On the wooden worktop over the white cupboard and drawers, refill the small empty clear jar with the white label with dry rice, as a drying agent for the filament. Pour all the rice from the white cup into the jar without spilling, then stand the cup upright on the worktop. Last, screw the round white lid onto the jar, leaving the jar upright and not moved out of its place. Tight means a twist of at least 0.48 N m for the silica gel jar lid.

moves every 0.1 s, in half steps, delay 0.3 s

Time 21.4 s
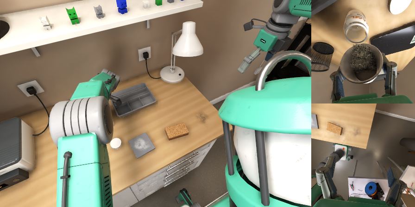C552 R586594364500600500589500545116e574521282 L423658357450585484530500405076e461571291

hold
L501496496499500504500
L501496496498500508500
L503496497498500508500e502516507
L500496498e488516505
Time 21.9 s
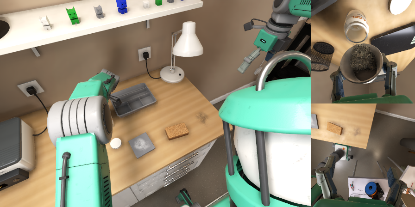C552 R586594364500600500589500545116e574521282 L423658357451586485530501405076e461571290

L499496498500498500500e483512502
L497496495501498496500
hold
L499496496500502500500
L500496498499500506500
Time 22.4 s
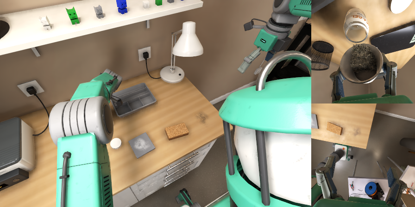C552 R586594365500600500589500545116e574521282 L423658357448583483531500405076e461572291

L500496498498500508500
L502496499498500508500e502518507
Le489514503
L499498496500500500500
L497498495501500496500
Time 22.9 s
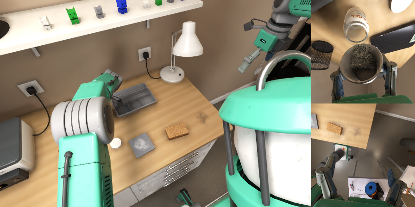C552 R586594364500600500589500545116e574520282 L424658357445582483531500405076e461572291

hold
L501496496500500500500
L501494496499500504500
L501494496498500508500
L500494498498500508500
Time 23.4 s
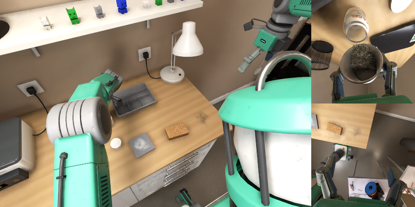C552 R586594364500600500589500545116e574521282 L424658357446582483531500405076e460573291

hold
L499498496500500500500
L499498496501500496500
hold
L499496496500500500500
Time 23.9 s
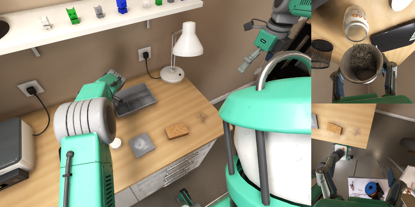C552 R586594365500600500589500545116e574521282 L424657357442579482531500405076e462574292

L501496496499500506500
L503496497498500508500e502516507
L502494499498500508500e497516503
Le489514501
L497496495500500498500
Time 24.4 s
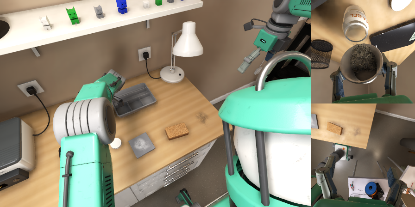C552 R586594364500600500589500545116e574521282 L424657357442579481531500405076e462574292

L497498495
hold
hold
L501496496499500504500
L501494496498500508500
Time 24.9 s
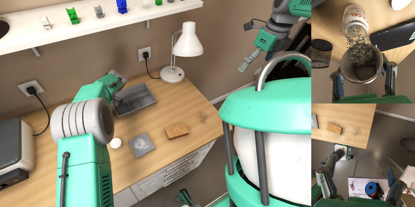C552 R586594364500600500589500545116e574521282 L424657357441578481531500405076e460574292

L501496496498500508500
L500496498
L499498498500500500500
L499498496501500496500
L499498496
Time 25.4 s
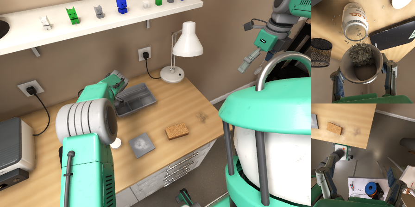C552 R586594364500600500589500545116e574521282 L424657357438575480531500405076e462575292

L499496496502500500500
L501496496499500504500
L501496496499500504500
hold
hold
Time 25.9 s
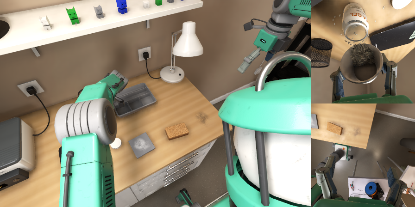C552 R586594364500600500589500545116e574521282 L424657357438576480531500405076e462575292

hold
hold
hold
hold
L499496498500500502500e493514504
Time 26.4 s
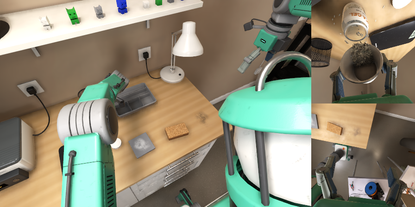C552 R586594364500600500589500545116e574521282 L424657357437575480531500405076e462576293

L500496498499500506500e491518504
L501498496500500502500e489514503
L499498496e487510501
L497496497501500496500
hold
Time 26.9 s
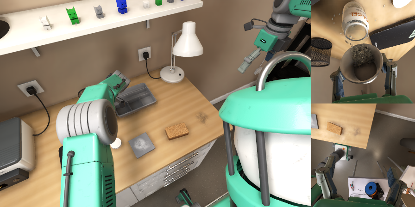C552 R586594364500600500589500545116e574521282 L425657357436574479531500405076e461576293

L500496498500500500500
L501496496499500504500
L501496496498500508500
L501496496498500508500
hold
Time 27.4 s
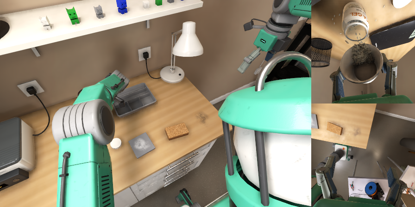C552 R586594364500600500589500545116e574521282 L424657358437574479531500405076e460577293

L499496498500500498500
L497498497503500497500
L497498495503500497500
L499496496500500500500
L501494496499500504500
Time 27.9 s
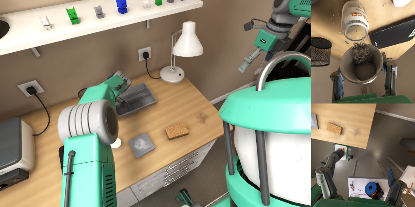C552 R586594365500600500589500545116e574521282 L425657358434572479531500405076e461578293

L503496497498500508500
L501496496498500508500
hold
L499496498500500498500
L499498496501500496500
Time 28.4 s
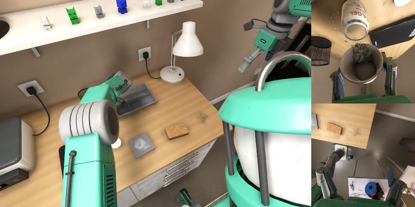C552 R586594364500600500589500545116e574521282 L425657357432571478531500405076e462578293

L499498496501500496500
L499498496500500500500
L500496498499500504500
L500496498498500508500
L503496497498500508500e497518503
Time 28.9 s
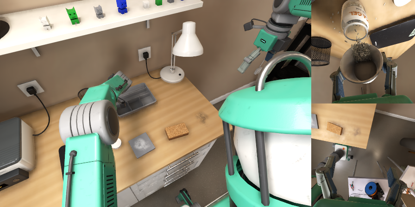C552 R586594364500600500589500545116e574521282 L425657357433571478531500405076e462578293

L501496496e489516503
L497496495500500498500e482508500
L497498495501500496500
L497498495501500496500
L501498496500500500500
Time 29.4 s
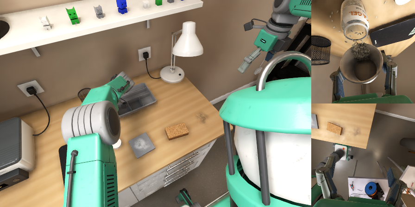C552 R586594365500600500589500545116e574521282 L425657358430568477531500405076e462580294

L500494498499500504500
L502496499499500506500
L503496497499500506500
hold
L499496496500500500500
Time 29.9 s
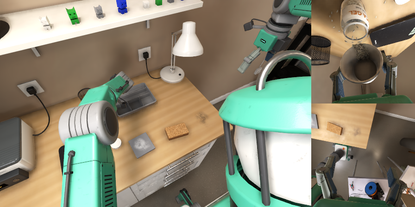C552 R586594364500600500589500545116e574520282 L425657358431568477531500405076e461580294

L497496495501500496500
hold
L499498496502500500500
L500498498499500506500
L500496498499500506500
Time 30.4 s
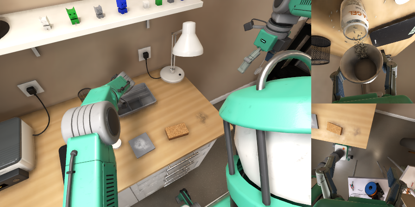C552 R586594365500600500589500545116e574520282 L425656358430567477531500405076e462580294

L500496498499500504500
L501496496499500504500
L501496496499500504500e495516503
L501496496499500504500e489518501
L501496496499500504500e495518505
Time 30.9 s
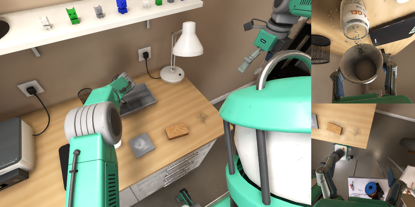C552 R586594365500600500589500545116e574520282 L425656358428565477531500405076e463581295

L501496496499500506500e503518505
L500494498499500506500
L501496496499500504500
hold
hold
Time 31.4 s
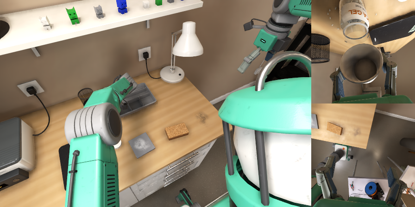C552 R586594364500600500589500545116e574521282 L426656358425561476531500405076e462583295

hold
hold
L491496494507500481500
L485496492512500462500
L478490490517500449500
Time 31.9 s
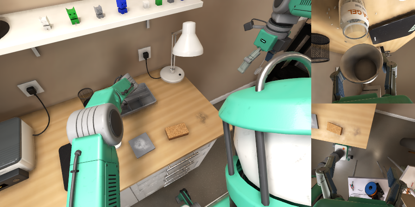C552 R586594364500600500589500545116e574521281 L426656358424560475531500405076e463583295

L478492488518500445500
L476490488519500441500e395472451
L476492490519500439500e390488446
L474490489521500439500e387504443
L472492489522500437500e392520444
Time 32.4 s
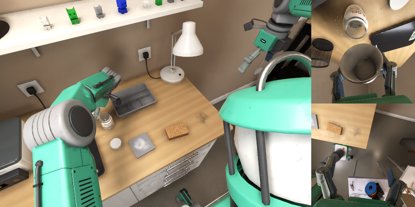C552 R586594364500600500589500545116e574521281 L422655357451585484531500405076e449574289

L474492487520500435500e399536444
L474492487520500435500e408552448
L476492488520500435500
L478492488520500435500
L487492486522500435500
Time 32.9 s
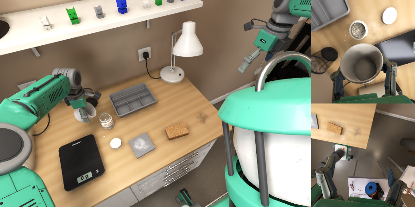C552 R586594364500600500589500545116e574521282 L416654355503600501530500405076e422574274

L501494480522500437500
L531502460517500449500
L563510439512500460500e446534429
L587514425509500473500e448520419
L594516421507500481500
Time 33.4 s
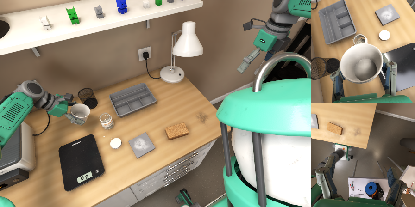C552 R585594364500600500589500545116e574521282 L412653351555582518531500405076e404589261

L598520421504502484500
L598522421504502484500
L599522420503502486500
L597522419503500486500e480522448
L597522419503500486500e483528452
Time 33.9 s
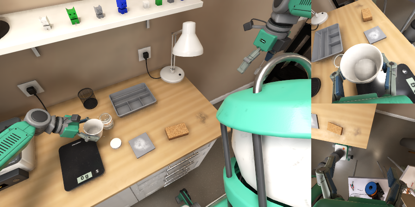C552 R585593364500600500589500545116e574521282 L434658333570567523531501405076e392593241

L597522419504500484500e486530457
L596524421504502484500e490530467
L593528424503502486500e493534478
L575546438503502488500
L554562456502500492500
